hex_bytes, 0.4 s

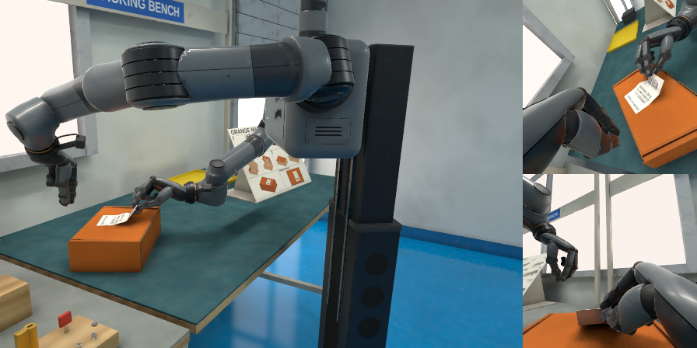R -323 358 1037, -66 47 -59, -71 -64 29, 0, tips 17 40 123, 24 51 125, 6 50 124, -14 43 56. L -446 302 898, 1 100 1, 15 0 -99, 0, tips 17 -40 123, 24 -52 125, 6 -50 124, -13 -41 61. Base. Camera 1299, 1 24 97, 100 -4 0

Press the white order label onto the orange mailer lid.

7DD7F77FF7BE7BC834FFF8018107FF8007F17FC8007EF803800800800873704875800801843FFF800800800800800800800800800800800800800800800
